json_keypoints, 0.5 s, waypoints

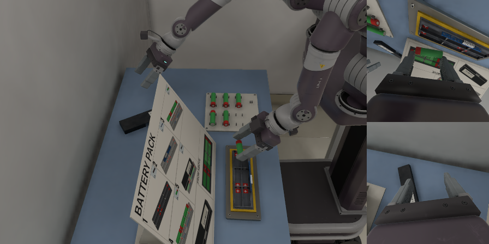R 725 -25 116, 65 23 -73, 34 -94 0, 78. L 412 281 85, 67 -7 -74, -5 99 -14, 64. Camera 543 1000 896, 3 -71 -70, -100 -1 -4
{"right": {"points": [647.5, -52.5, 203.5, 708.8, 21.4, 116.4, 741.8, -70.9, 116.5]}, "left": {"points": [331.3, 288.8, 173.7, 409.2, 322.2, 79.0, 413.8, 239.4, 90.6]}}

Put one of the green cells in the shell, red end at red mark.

{"right": {"points": [647.4, -53.0, 203.1, 708.6, 21.3, 116.3, 742.0, -70.8, 116.2]}, "left": {"points": [344.1, 402.8, 164.8, 426.6, 430.4, 73.9, 422.7, 354.6, 79.1]}}
